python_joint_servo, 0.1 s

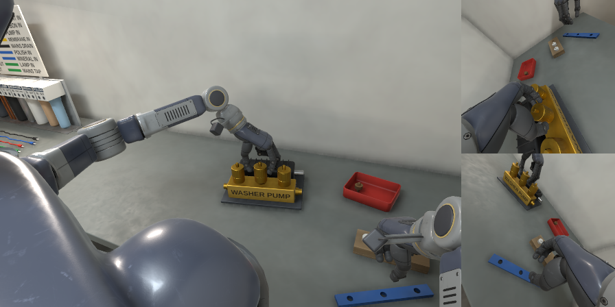R joints 83 60 -69 103 78 -80 -23, 447 -339 95, 0 0 -100, 84 54 0, 27, tips 15 26 124, 24 68 126, 6 68 125, -10 40 67, -21 39 60. L joints 18 81 -76 55 97 -67 -38, 618 27 110, -1 0 -100, -35 93 0, 42, tips 15 -18 124, 23 -75 125, 6 -75 125, -10 -40 66, -22 -39 59. Torso joints 588. Base. Camera -1 -333 594, 69 51 -51, 54 -84 -11
right.servo_j([1.455, 1.051, -1.213, 1.793, 1.355, -1.392, -0.401])
right.gripper.move(0.027)
right.move_thumb(0.015, 0.026, 0.124)
right.move_index(0.024, 0.068, 0.126)
right.move_middle(0.006, 0.068, 0.125)
right.move_ring(-0.010, 0.040, 0.067)
right.move_little(-0.021, 0.039, 0.060)
left.servo_j([0.321, 1.421, -1.318, 0.953, 1.689, -1.165, -0.669])
left.gripper.move(0.042)
left.move_thumb(0.015, -0.018, 0.124)
left.move_index(0.023, -0.075, 0.125)
left.move_middle(0.006, -0.075, 0.125)
left.move_ring(-0.010, -0.040, 0.066)
left.move_little(-0.022, -0.039, 0.059)
torso.move(0.588)
base.move(0.000, 0.000, 0.000)

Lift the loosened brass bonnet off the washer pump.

right.servo_j([1.455, 1.052, -1.212, 1.793, 1.356, -1.393, -0.401])
right.gripper.move(0.026)
right.move_thumb(0.015, 0.026, 0.125)
right.move_index(0.023, 0.068, 0.126)
right.move_little(-0.021, 0.039, 0.059)
left.servo_j([0.191, 1.434, -1.230, 0.673, 1.802, -1.386, -1.148])
left.gripper.move(0.032)
left.move_thumb(0.015, -0.023, 0.124)
left.move_index(0.023, -0.071, 0.125)
left.move_middle(0.006, -0.070, 0.125)
left.move_little(-0.021, -0.039, 0.059)
